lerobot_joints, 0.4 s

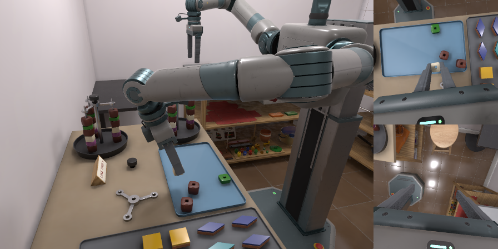R joints -6 114 17 124 -64 85 -142, 408 -443 237, 0 0 -100, 0 -100 0, 128. L joints 99 33 -108 70 -67 94 -142, 655 275 77, -32 -2 -95, -6 100 0, 26. Torso joints 677. Base. Camera 775 837 496, -23 -87 -44, -97 25 1
{"right_j1.pos": -6.0, "right_j2.pos": 114.2, "right_j3.pos": 17.2, "right_j4.pos": 124.0, "right_j5.pos": -64.2, "right_j6.pos": 84.9, "right_j7.pos": -142.2, "right_grip.pos": 100, "left_j1.pos": 98.6, "left_j2.pos": 32.8, "left_j3.pos": -108.5, "left_j4.pos": 70.2, "left_j5.pos": -66.7, "left_j6.pos": 94.3, "left_j7.pos": -142.1, "left_grip.pos": 20, "t1.pos": 677.1, "forward.pos": 0.0, "left.pos": 0.0, "turn_left.pos": 0.0}

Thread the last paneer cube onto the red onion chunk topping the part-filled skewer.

{"right_j1.pos": -5.9, "right_j2.pos": 114.2, "right_j3.pos": 17.2, "right_j4.pos": 124.0, "right_j5.pos": -64.2, "right_j6.pos": 84.9, "right_j7.pos": -142.2, "right_grip.pos": 100, "left_j1.pos": 102.7, "left_j2.pos": 26.1, "left_j3.pos": -105.2, "left_j4.pos": 71.7, "left_j5.pos": -61.1, "left_j6.pos": 96.6, "left_j7.pos": -127.7, "left_grip.pos": 18, "t1.pos": 677.0, "forward.pos": 0.1, "left.pos": -0.2, "turn_left.pos": 0.0}
